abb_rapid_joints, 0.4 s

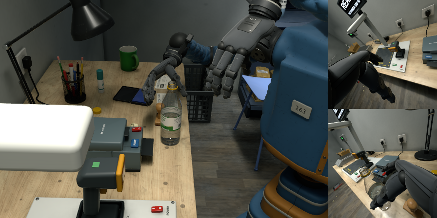R joints -22 53 50 136 81 -58 61, 426 -363 151, 34 74 -58, 91 -41 1, 93, tips 17 -8 123, 29 101 124, 6 102 125, -17 101 121. L joints 132 -3 -81 71 -97 98 -107, 517 -87 348, 0 0 -100, -100 0 0, 96, tips 17 13 122, 29 -106 123, 6 -107 125, -18 -107 121. Torso joints 284. Camera 1076 268 673, -60 -60 -53, -72 70 2
T_ROB_R: MoveAbsJ [-22.0,53.0,49.7,136.3,80.7,-58.1,61.4], vmax, fine, tool0;
T_ROB_R: g_MoveTo 93.3;
T_ROB_R: Set_thumb [16.8,-8.2,123.3];
T_ROB_R: Set_index [28.6,101.2,124.5];
T_ROB_R: Set_middle [5.6,101.9,124.9];
T_ROB_R: Set_ring [-17.5,101.3,121.0];
T_ROB_L: MoveAbsJ [131.5,-2.7,-80.6,71.3,-96.9,97.8,-106.8], vmax, fine, tool0;
T_ROB_L: g_MoveTo 96.0;
T_ROB_L: Set_thumb [16.8,12.6,122.0];
T_ROB_L: Set_index [29.1,-106.0,123.5];
T_ROB_L: Set_middle [5.6,-106.9,124.6];
T_ROB_L: Set_ring [-18.0,-107.0,121.0];
Set_torso [284.0];

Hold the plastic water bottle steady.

T_ROB_R: MoveAbsJ [-21.4,53.2,60.4,131.8,90.9,-65.9,56.0], vmax, fine, tool0;
T_ROB_R: g_MoveTo 93.9;
T_ROB_R: Set_thumb [16.6,-8.2,123.7];
T_ROB_R: Set_index [28.7,101.3,124.4];
T_ROB_R: Set_middle [5.6,101.7,124.9];
T_ROB_R: Set_ring [-17.4,101.2,120.9];
